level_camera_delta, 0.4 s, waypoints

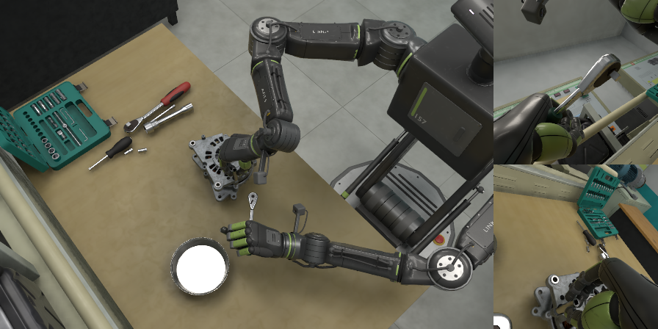R -38 1069 557, -1 100 -1, -96 -1 30, 4, tips 15 37 124, 23 57 125, 6 56 124, -10 40 64, -21 40 57. L -66 1055 372, -94 34 -4, 34 94 -7, 0, tips 26 -67 106, 21 -44 62, 5 -40 64, -10 -36 59, -18 -33 50. Camera 1968, -1 88 47, 100 1 0

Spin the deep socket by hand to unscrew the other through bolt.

R500500501501435500496t501507498i500496499m500498500r500500495l501501497 L500500500500500500500t501483485i499505499m500500499r499498498l502497499
